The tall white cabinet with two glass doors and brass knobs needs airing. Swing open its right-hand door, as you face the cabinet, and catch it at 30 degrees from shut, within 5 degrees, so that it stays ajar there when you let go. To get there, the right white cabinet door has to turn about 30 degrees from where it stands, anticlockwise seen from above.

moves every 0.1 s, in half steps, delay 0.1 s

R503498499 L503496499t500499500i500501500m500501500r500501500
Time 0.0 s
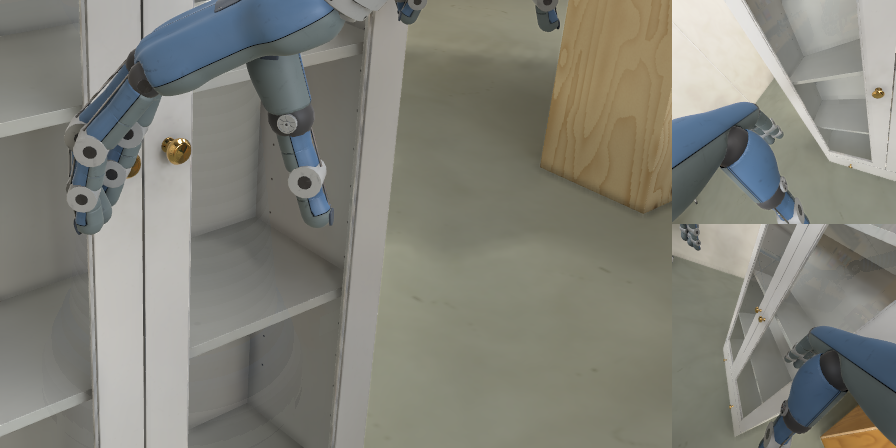C527 R556601608500600500400500501154t526483696i537667699m507668700r478668694e641448574 L482605467500600500600500499154t526517696i537333698m507332700r478331694e600469458

R507498500 L503498507501502503500t500491502i500509501m500509500r500509500
R510500499499500497500 L502502515501504506500t500489501i500513501m500512500r500512500
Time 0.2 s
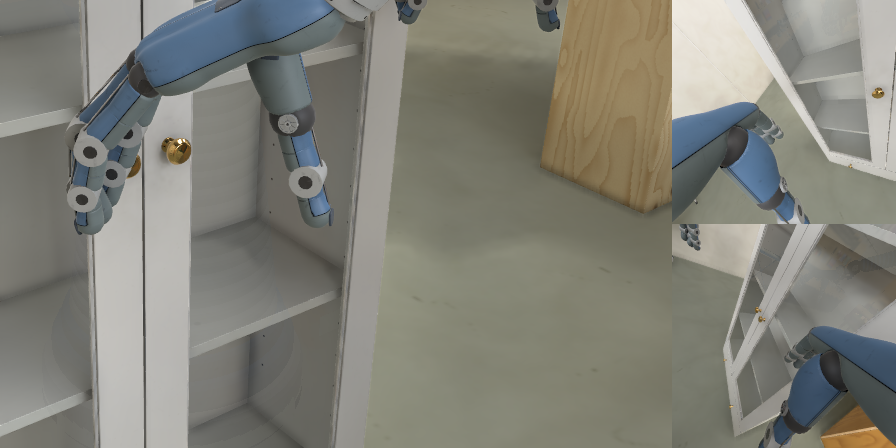C527 R556601608500600500400500501154t526483696i537667699m507668700r478668694e641448574 L483605467500600500600500499154t527516697i537334699m507333700r478332694e600469458

R522504499500500493500 L505510534503508511500t500484501i500514501m500512500r500512500
R534510498499500490500 L508518552505512519500t500488500i500512500m500512500r500512500
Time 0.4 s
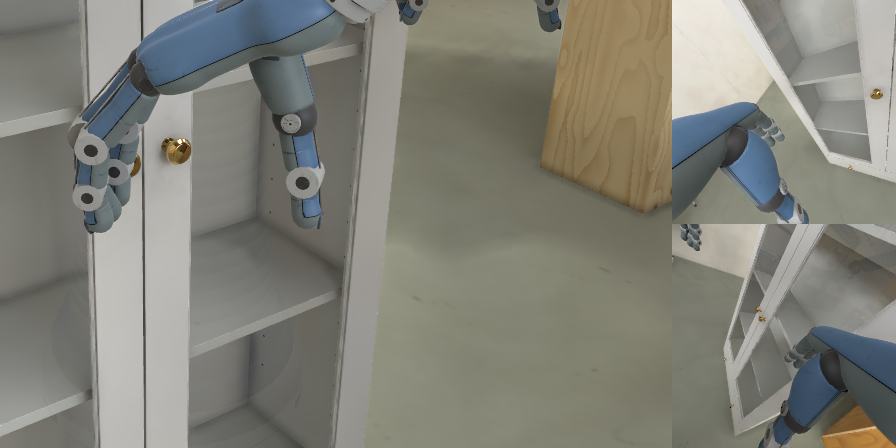C527 R556601608501600500400501501154t526483696i537667699m507668700r478668694e641448574 L482605468499600500600501498138t527507698i537345700m507342700r478342694e600469458

R549514497499500486500 L511526566507516528500t500488500i500511500m500512500r500512500
R560518494500500484500 L512532576509520536500t500488500i500511500m500512500r500512500
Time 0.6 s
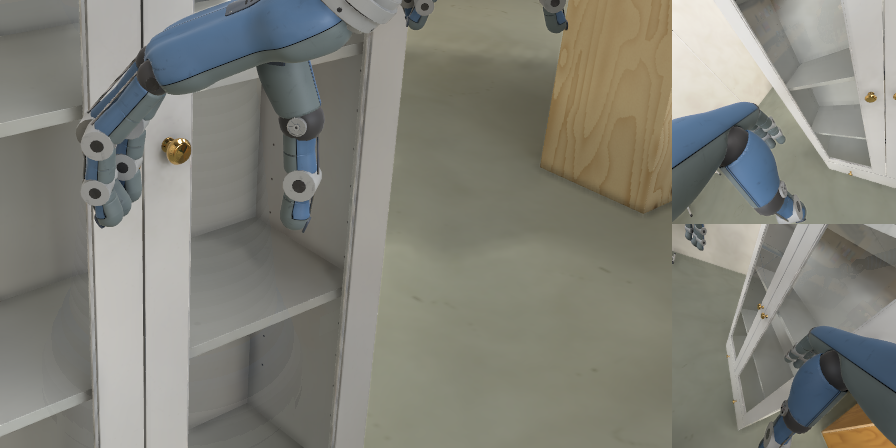C527 R559602608504600500400504501154t526483696i537667698m507668700r478668694e642447577 L482607473493600501600507495122t527499698i537352700m507349699r478349694e600469458

R562516494500500481500e515486570 L515534579511524540500t500488500i500511500m500512500r500512500
R561516493500500481500e511490558 L517534579511526540500t500489500i500511500m500512500r500512500
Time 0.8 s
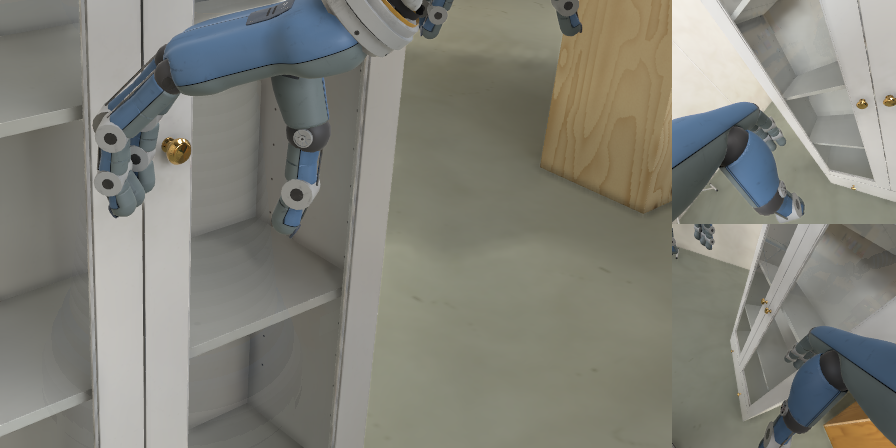C527 R564604607509600500400509501154t526483696i537667698m507668700r478668694e644446580 L483610479483598504598518489107t527491698i537359700m507357699r478357694e600469457

R553512495500500484500e502496532 L515534575512526538500t500490500i500511500m500512500r500512500
R545510495501500487500e492502498 L514534572512526538500t500491500i500512500m500512500r500512500
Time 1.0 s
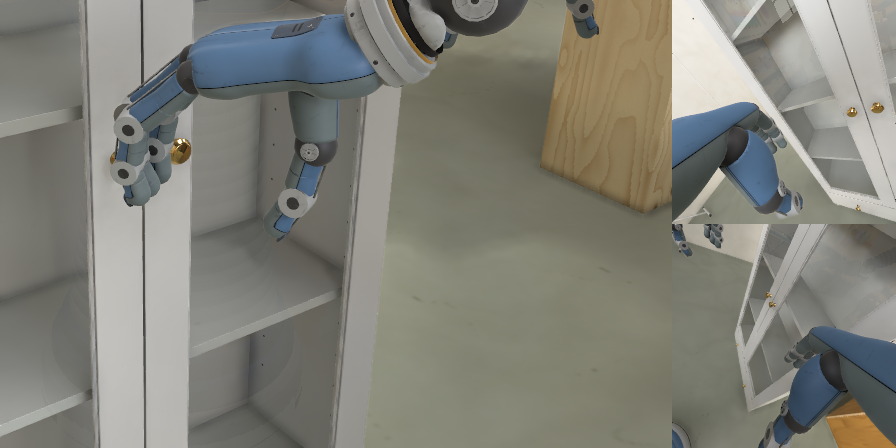C527 R569605607514599500401514501154t526483696i537667698m507668700r478668694e646445585 L483612486471595508594530483093t527485698i537366700m507365700r478365694e597471454

R536508499500500488500e483506478 L514534569514526539500t500491500i500505500m500510500r500505500
R526504495e481508477 L514534565514526539500t500498500i500505500m500505500r500505500
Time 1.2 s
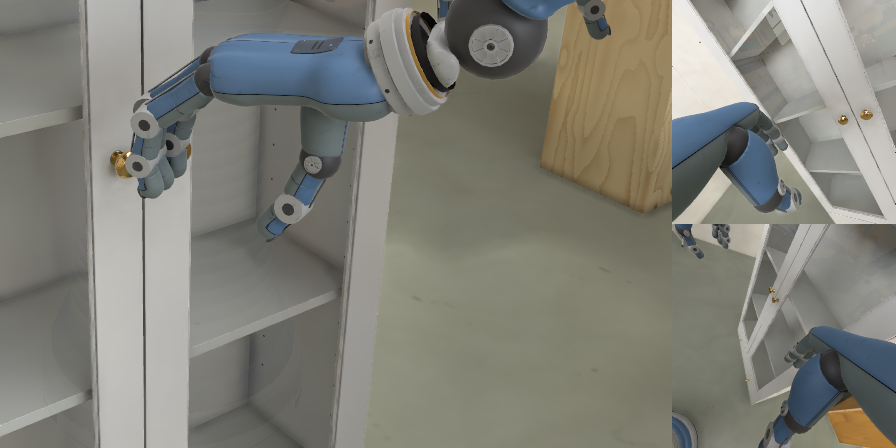C527 R573606607518598500402518501154t526483696i537667698m507668700r478668694e648444586 L484615492462592513589540477080t527479698i537374700m507372700r478372694e593475450

R518502497e481508481 L514534565514526539500t500498500m500503500r500504500
Re481508486 L514532565512528538500t500497500
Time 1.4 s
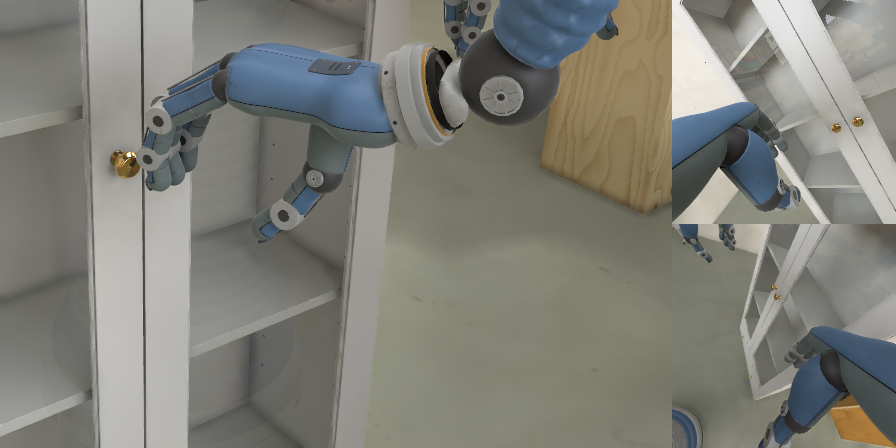C527 R575607606520598500402520501154t526483696i537667698m507668700r478668694e648444584 L484618497453586518581551472075t527477698i537375700m507376700r478373694e588481447

R506500499501500498500 L513534567512528538500t500498500i500502500
R503500499 L512534564512528538500t500491499i500506499m500503499
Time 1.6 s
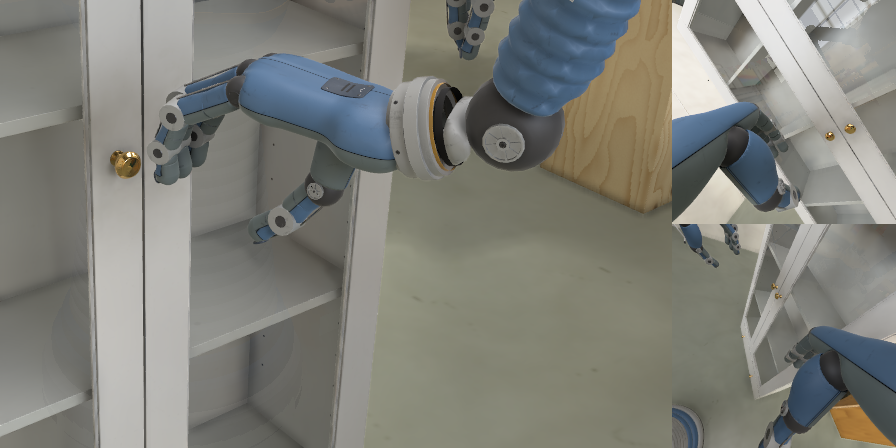C527 R576607606520598500402520501154t526483696i537667698m507668700r478668694e648444583 L484620503445580525573560468072t527475698i537377700m507377700r478376694e583488445

L509534562514526539500t500498500i500502500m500501500
L507534561514526539500i500499500m500499500
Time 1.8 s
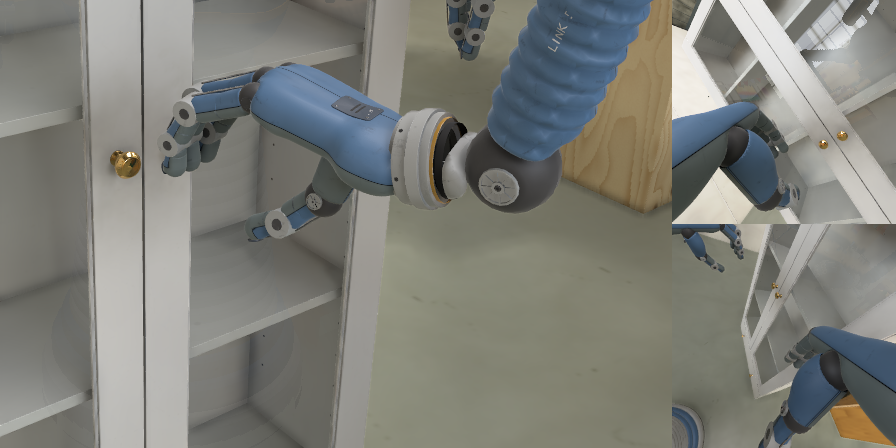C527 R576607606521598500402521501154t526483696i537667698m507668700r478668694e647445582 L485622509439573531563569465066t527471698i537380699m507378699r478376694e578497444

L507534561514526539500t500503500m500499500
L507536561511526540500m500499500
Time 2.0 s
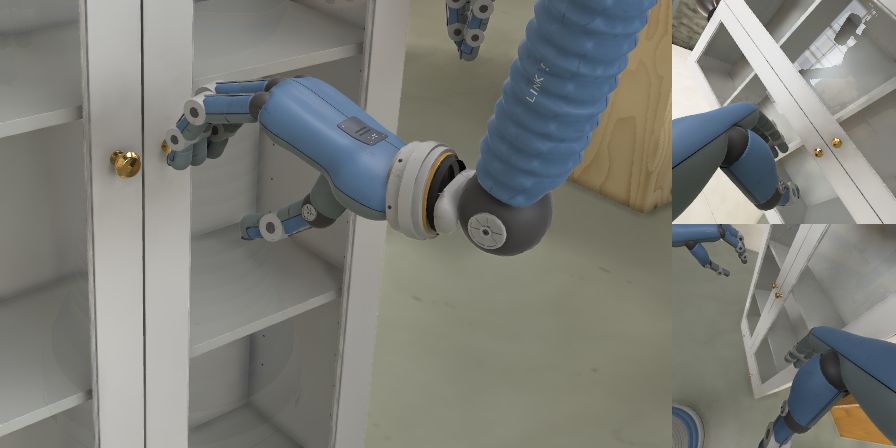C527 R576607606521598500402521501154t526483696i537667698m507668700r478668694e647445582 L485625514434564538553577463068t527472698i537379700m507377699r478376694e573506444

L507536561511526540500t500501500
L505536561510526541500
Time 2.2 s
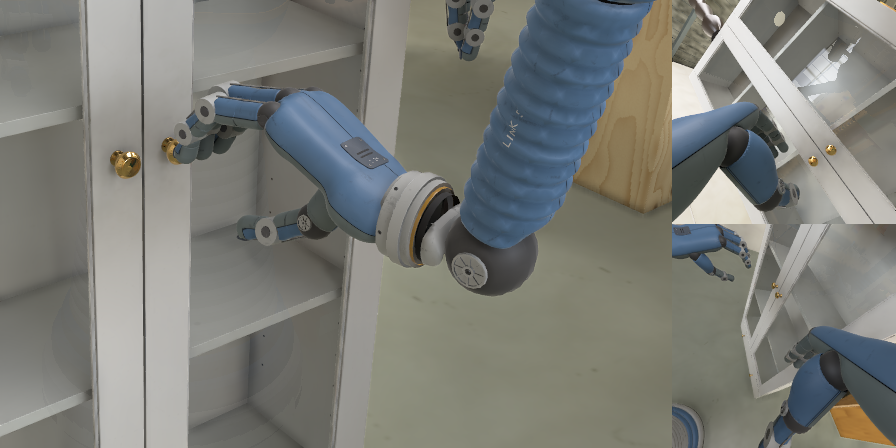C527 R576607606521598500402521501154t526483696i537667698m507668700r478668694e647445582 L485627520430555545541583462070t527473698i537378700m507377699r478376694e569516445

L502534562512526542500
L497534562513526541500
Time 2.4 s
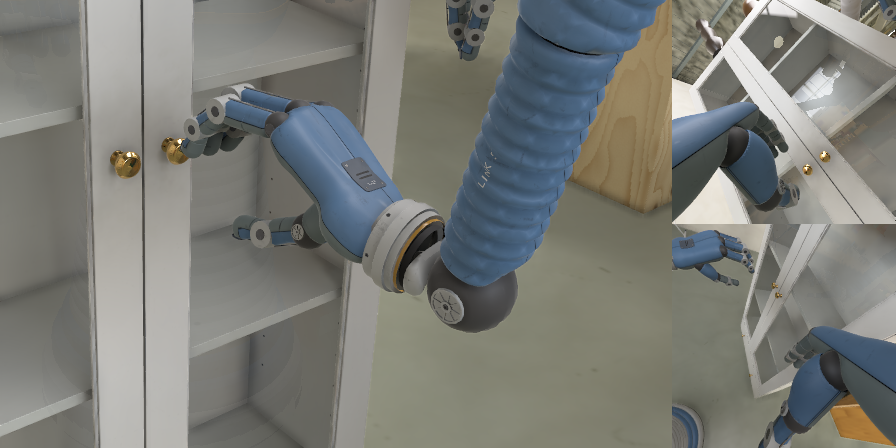C527 R576607606521598500402521501154t526483696i537667698m507668700r478668694e647445582 L485629525428546552528588462070t527473698i537378700m507377699r478376694e566526447

L496534563511526540500
L492532563511524540500
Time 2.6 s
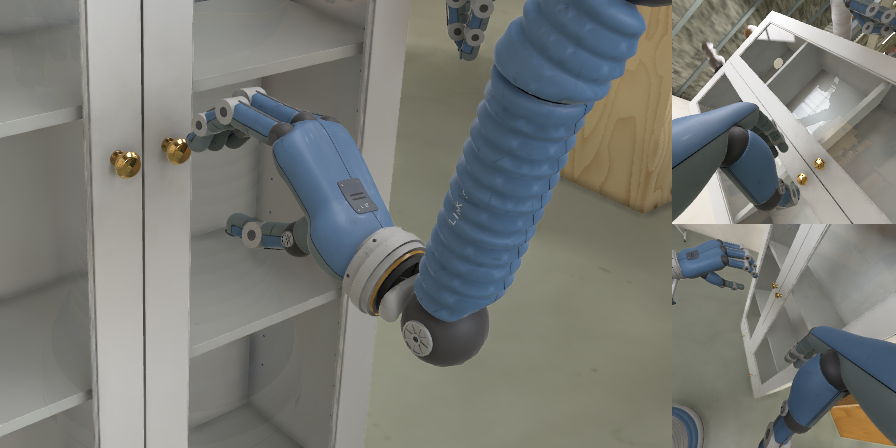C527 R576607606521598500402521501154t526483696i537667698m507668700r478668694e647445582 L485632531427535559515592463070t527473698i537378700m507377699r478376694e564537450

L489530564509524539500
L485528563510522537500
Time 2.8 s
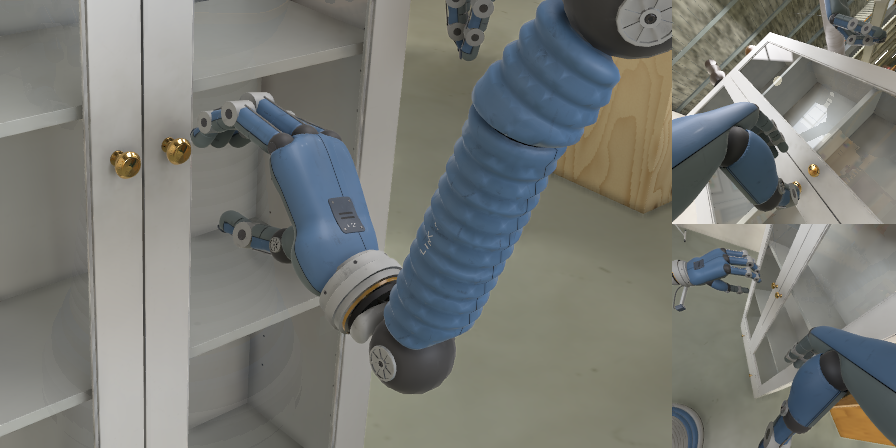C527 R576607606521598500402521501154t526483696i537667698m507668700r478668694e647445582 L484634537428525565501594465070t527473698i537378700m507377699r478376694e563548453

L482522560507518530500
L478518555505510522500
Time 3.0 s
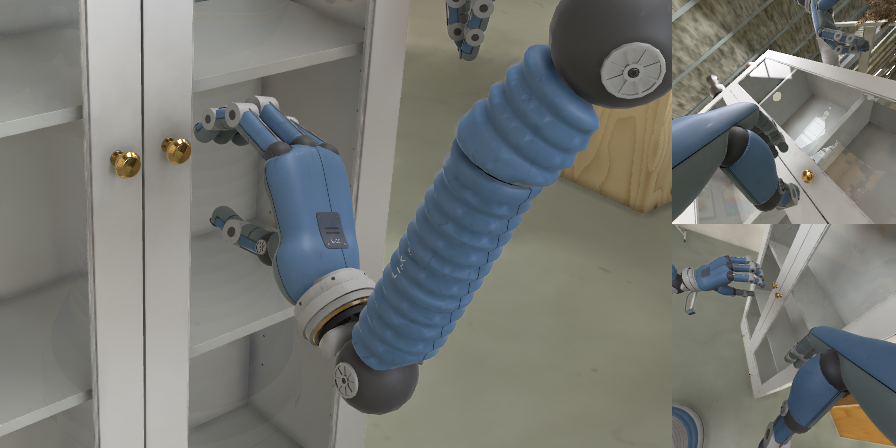C527 R576607606521598500402521501154t526483696i537667698m507668700r478668694e647445582 L482636542431516571489594468070t527473698i537378700m507377699r478376694e563559457

L479510546503504514500
L480504532501500506500
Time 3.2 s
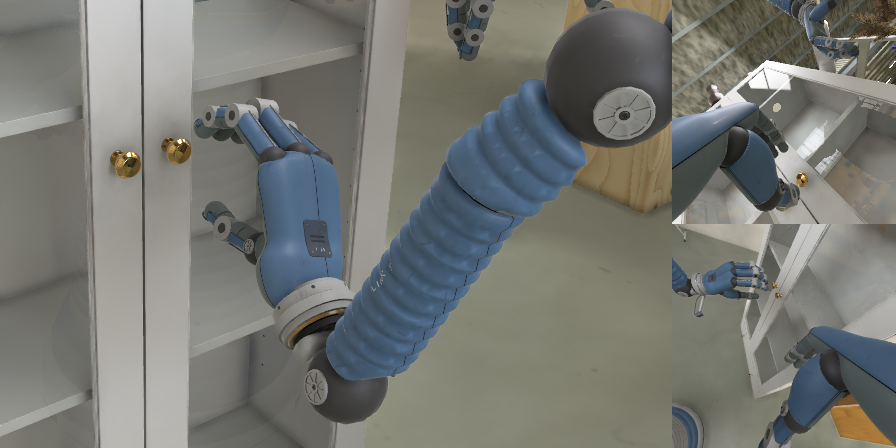C527 R576607606521598500402521501154t526483696i537667698m507668700r478668694e647445582 L481637547433510574481594471070t527473698i537378700m507377699r478376694e565569461

L488500519
hold
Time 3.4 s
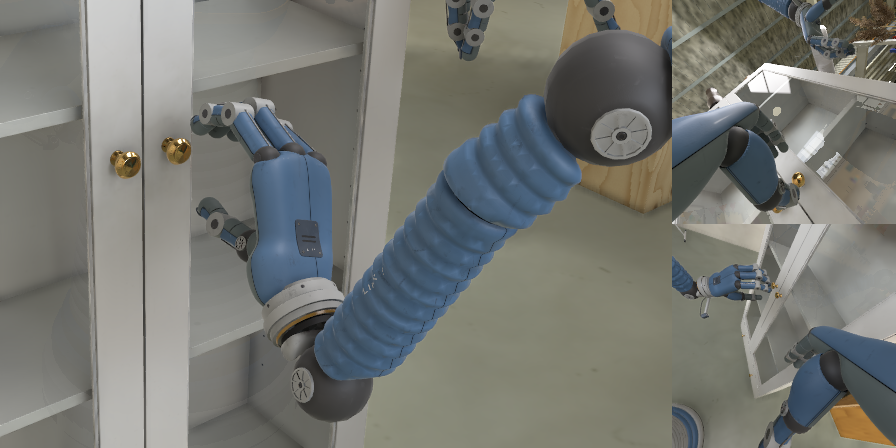C527 R576607606521598500402521501154t526483696i537667698m507668700r478668694e647445582 L479638550434508575479594471070t527473698i537378700m507377699r478376694e566574463

L498496499
hold
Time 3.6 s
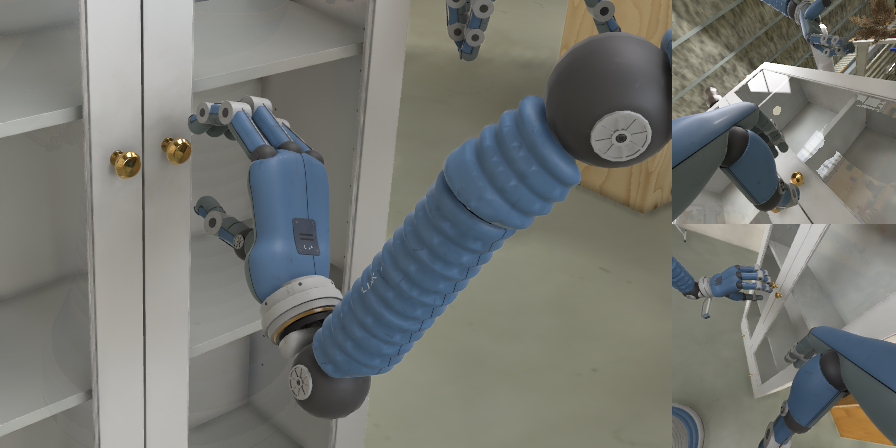C527 R576607606521598500402521501154t526483696i537667698m507668700r478668694e647445582 L478638551433508574480594471070t527473698i537378700m507377699r478376694e566575464

hold
hold
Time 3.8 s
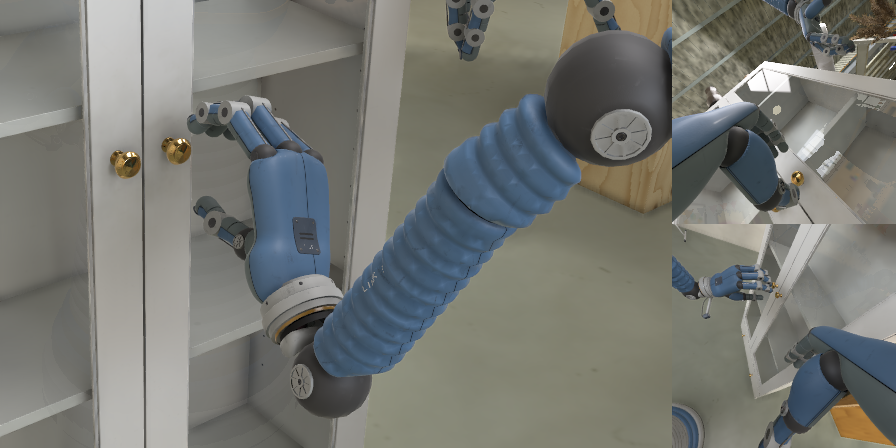C527 R576607606521598500402521501154t526483696i537667698m507668700r478668694e647445582 L478638551433509574480594471070t527473698i537378700m507377699r478376694e566575464

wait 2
R504496498 L504494498
R505494496 L505492496
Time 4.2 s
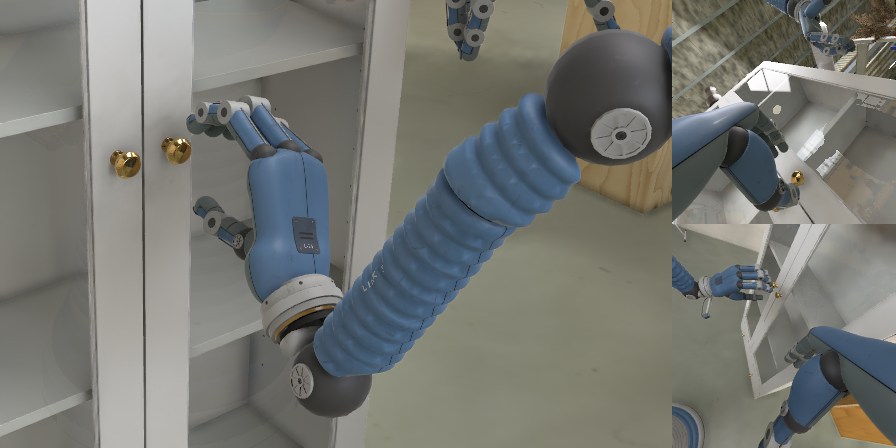C527 R576607606521598500402521501154t526483696i537667698m507668700r478668694e647445582 L478638551433509574480594471070t527473698i537378700m507377699r478376694e566574464

hold
hold
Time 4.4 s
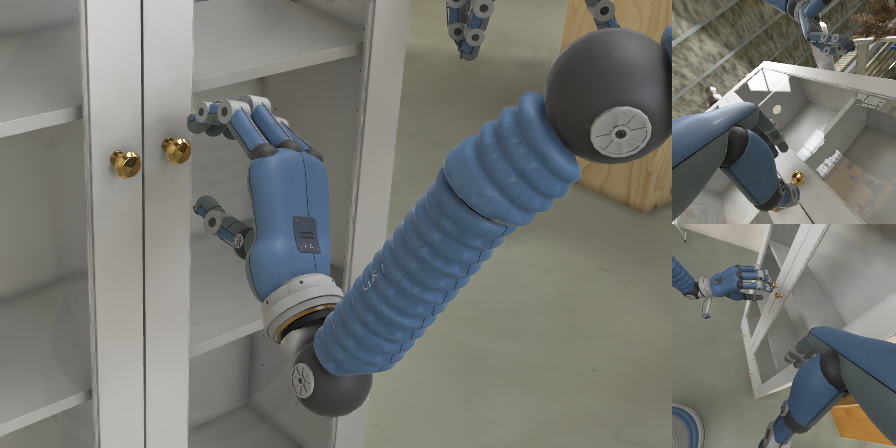C527 R576607606521598500402521501154t526483696i537667698m507668700r478668694e647445581 L478638551433509574480594471070t527473698i537378700m507377699r478376694e566574464

hold
hold
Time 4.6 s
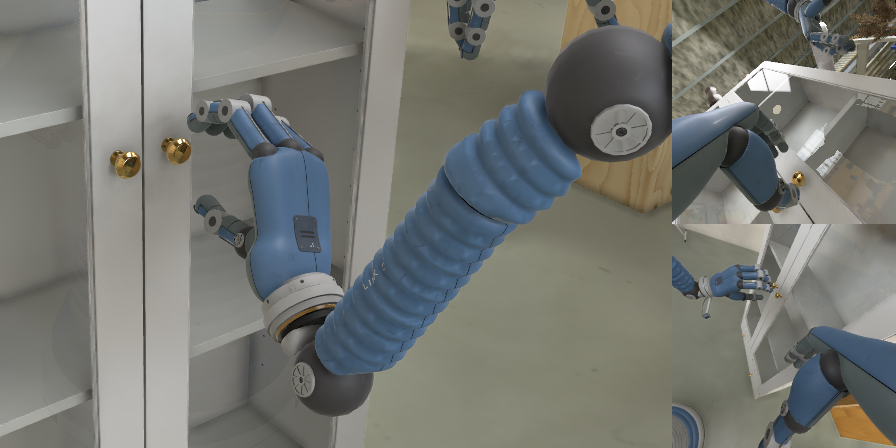C527 R576607606521598500402521501154t526483696i537667698m507668700r478668694e648445581 L478637551433509574480594471070t527473698i537378700m507377699r478376694e566574464

L499498502t500498500i500502500m500501500r500502500
L495498509t500490500i500510500m500510500r500510500
L485498521t500488500i500511500m500511500r500512500
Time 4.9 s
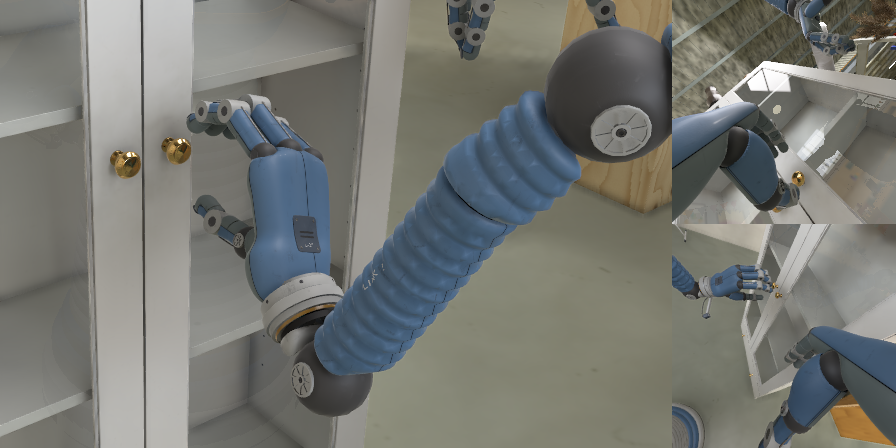C527 R576607606521598500402521501154t526483696i537667698m507668700r478668694e648445581 L478638551433509574480594471068t527472698i537379700m507378699r478378694e566574464

L477500530t500499500i500501500m499500500r500505500
L470500538t500492499i500504499m500501500r500503500
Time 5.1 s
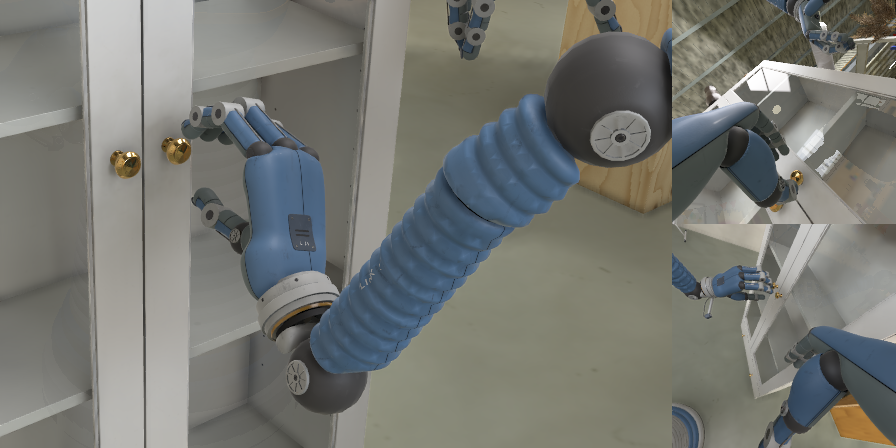C527 R576607606521598500402521501154t526483696i537667698m507668700r478668694e648445581 L476638553433509574480594471051t527464698i537387700m507386699r478387694e566575464

L468502541t500502500i500501500
L468500541t500492498i500507499m500505499r500502500
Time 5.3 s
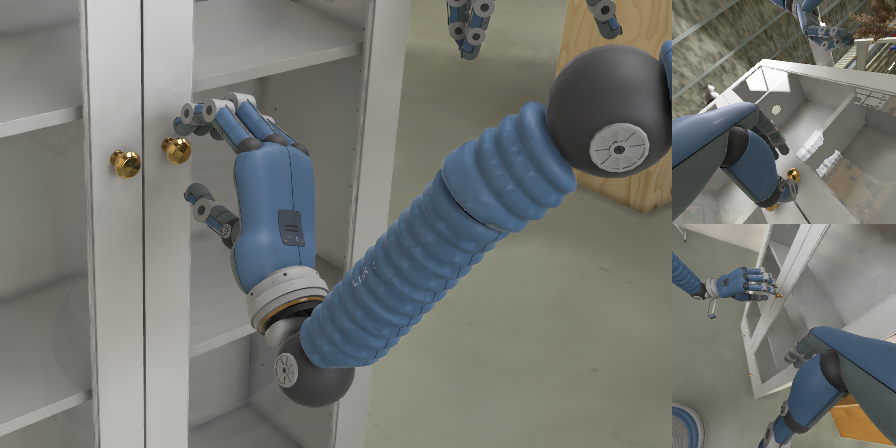C527 R576607606521598500402521501154t526483696i537667698m507668700r478668694e648445581 L474638556434509574480594471052t527463698i537387699m507384699r478387694e567578466

L470500538t500500501i500501500m500502500
L474498531t500496500i500501500
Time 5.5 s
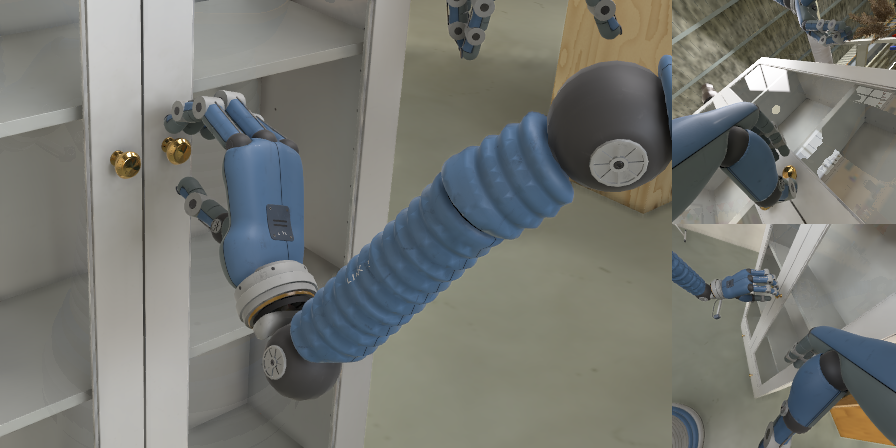C527 R576607606521598500402521501154t526483696i537667698m507668700r478668694e648445581 L471639560434509575480594471047t527461697i537390699m507387699r478388694e569583469

L480498525t501490498i500505499m500502499
L486498515t500498500i500500501m500501500
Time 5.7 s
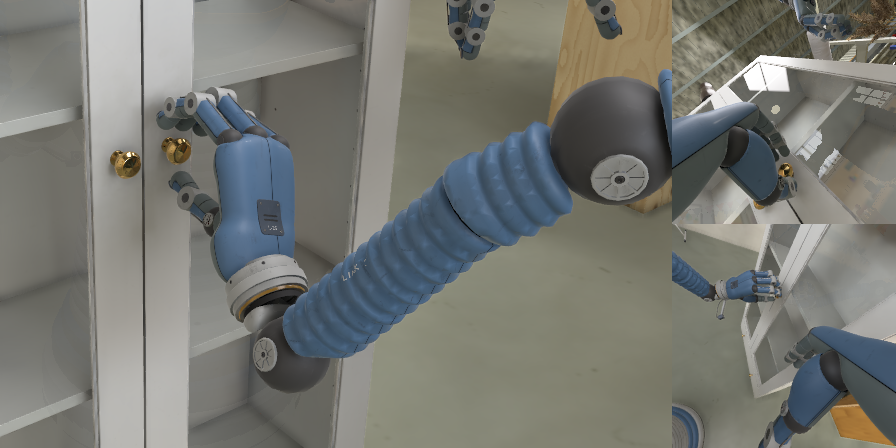C527 R576607606521598500402521501154t526483696i537667698m507668700r478668694e648445581 L468639563434509574480594471046t527460698i537390699m507387699r478388694e570587471

R502498497 L494496510t500494499i500504500m500503500
L500496504t499507502i500497501m500501501
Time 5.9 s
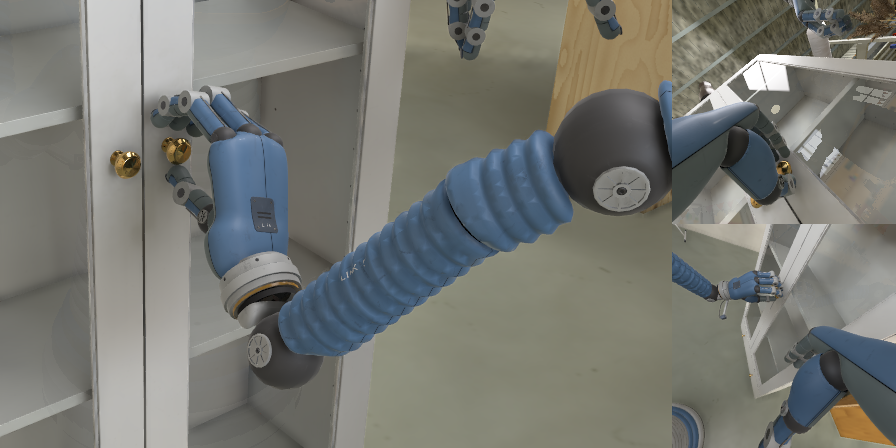C527 R576607606521598500402521501154t526483696i537667698m507668700r478668694e648445581 L466639564434509574480594471040t527456697i537391699m507388699r478388694e572590473

Lt499505501
hold
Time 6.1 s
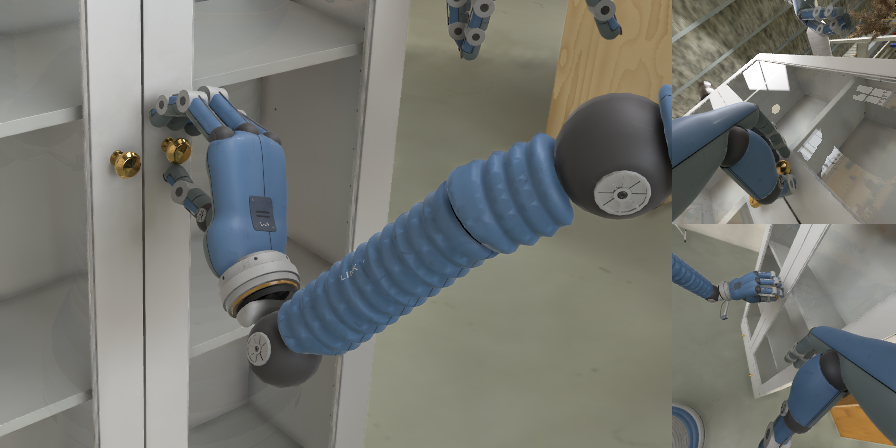C527 R576607606521598500402521501154t526483696i537667698m507668700r478668694e648445581 L466639565433509574480594471041t527457698i537392700m507389699r478388694e572591473

Lt500496500i500504500m500504500r500504500
Lt500488500i500512500m500512500r500512500
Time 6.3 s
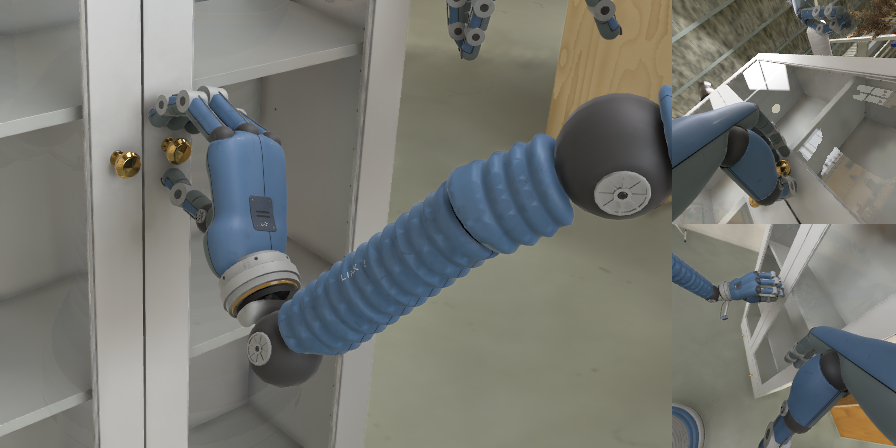C527 R576607606521598500402521501154t526483696i537667698m507668700r478668694e648445581 L466640565433509574480594471045t526460698i537390700m507389699r478388694e572591473

Lt500488500i500512500m500512500r500512500
Lt500489500i500512500m500512500r500512500
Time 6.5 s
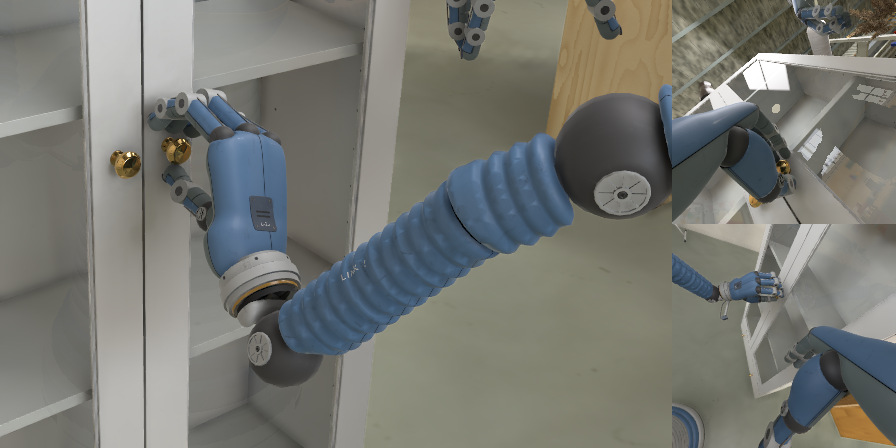C527 R576607606521598500402521501154t526483696i537667698m507668700r478668694e648445581 L466640565433509574480594471030t526453698i537398700m507397700r478396694e572591473

Lt500503500i500502500m500501500r500505500
Lt501492497i500504498m500502498r500504500
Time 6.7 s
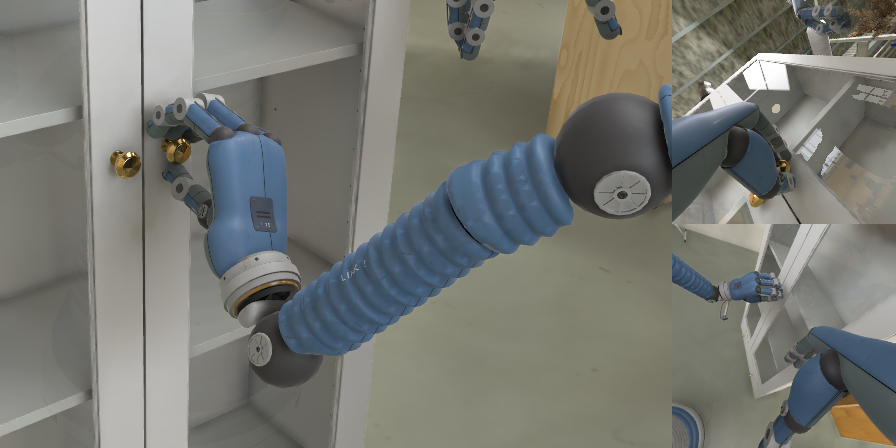C527 R576607606521598500402521501154t526483696i537667698m507668700r478668694e648445581 L466640565433509574480594471026t526452699i537402701m507400701r478402694e572591473

Lt502482494i500508496m500504497r500502500
Lt502474492i500512496m500506497
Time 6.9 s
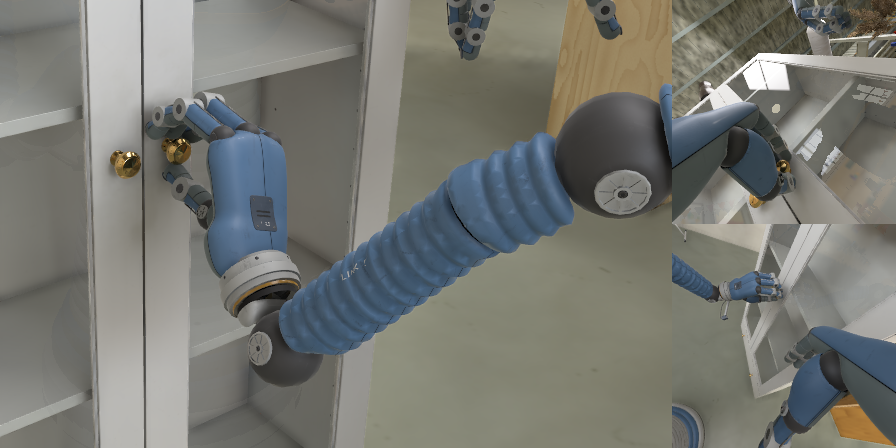C527 R576607606521598500402521501154t526483696i537667698m507668700r478668694e648445581 L466639565433509574480594471026t526453698i537402700m507400699r478404694e572591473

Lt502479494i500510497m500505498
L507492497t501484496i499508498m501504499
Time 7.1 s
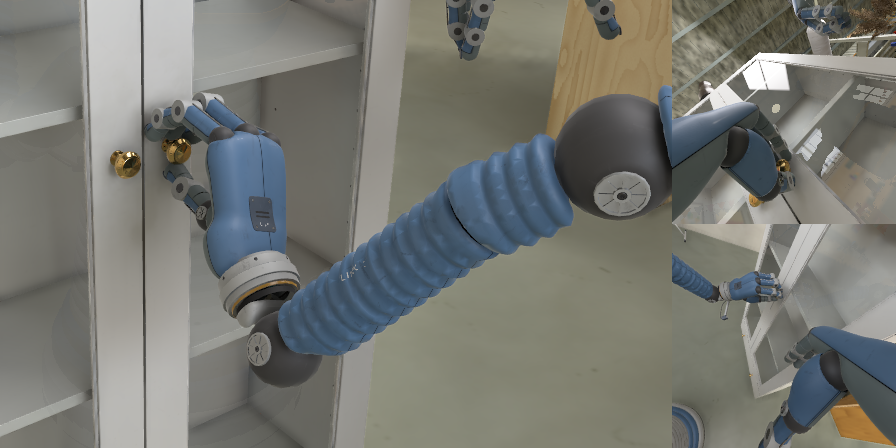C527 R576607606521598500402521501154t526483696i537667698m507668700r478668694e648445581 L466640565433509574480594471024t527451697i537402699m507400699r478405694e572591473

hold
hold
hold
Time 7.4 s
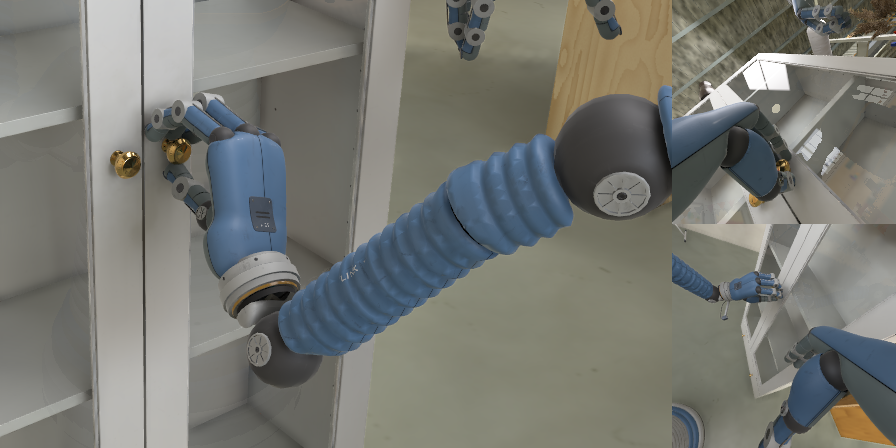C527 R576607606521598500402521501154t526483696i537667698m507668700r478668694e648445581 L466640565433509574480594471024t527451698i537402700m507400699r478405694e572591473

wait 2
L508490498
hold
Lt501483495i500509497
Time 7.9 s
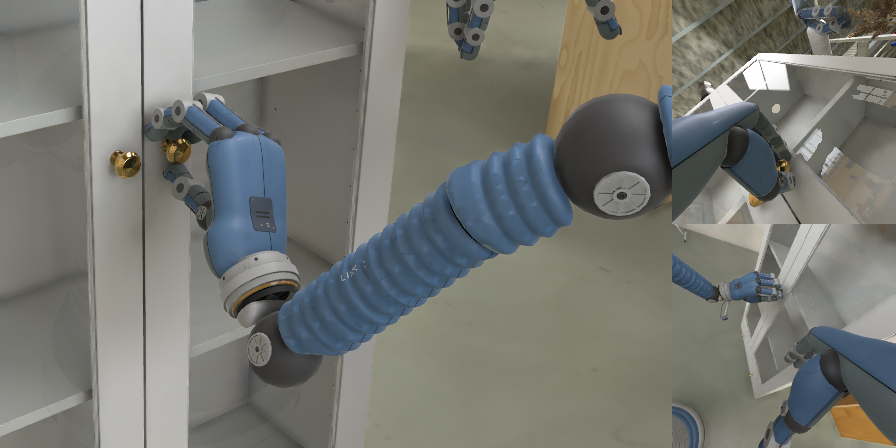C527 R576607606521598500402521501154t526483696i537667698m507668700r478668694e648445581 L466640565433509574480594471024t527451698i537402700m507400699r478405694e572591473

L508490498t501480494i500509497m500505498
Lt501477494i500511497
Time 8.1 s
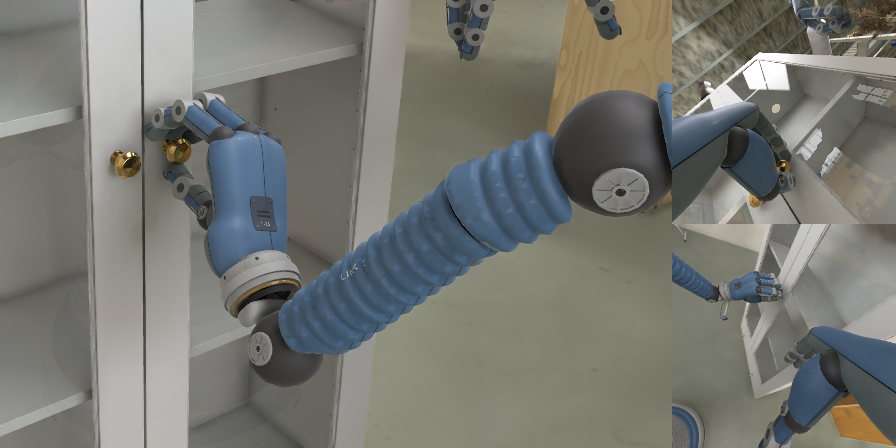C527 R576607606521598500402521501154t526483696i537667698m507668700r478668694e648445581 L466640565433509574480594471024t527452698i537403699m507400699r478405694e572590473

Lt501476493m500506498
hold
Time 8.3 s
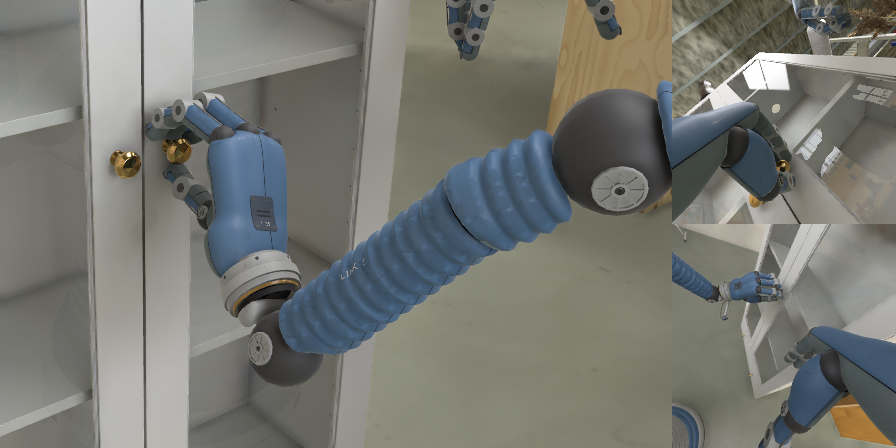C527 R576607606521598500402521501154t526483696i537667698m507668700r478668694e648445581 L466640565433509574481594471024t527452698i537403699m507401699r478405694e572590473

L509490496t502476493i499511496
L511490493
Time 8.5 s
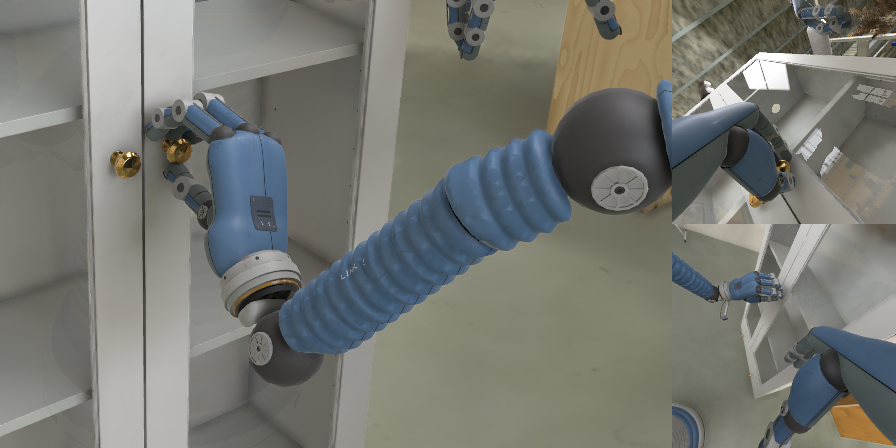C527 R576607606521598500402521501154t526483696i537667698m507668700r478668694e648445581 L466639565433509574481594471024t527452698i537403699m507401699r478405694e572590473

L517490487
L526490481500496500500
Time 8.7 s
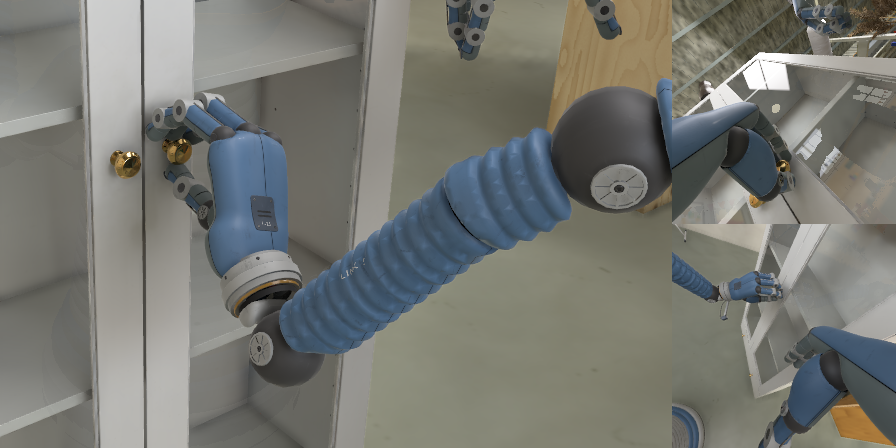C527 R576607606521598500402521501154t526483696i537667698m507668700r478668694e648445581 L466639565433509574481594471024t527452698i537403699m507401699r478405694e572590473

L535490474500494500500
L547490465500492500500
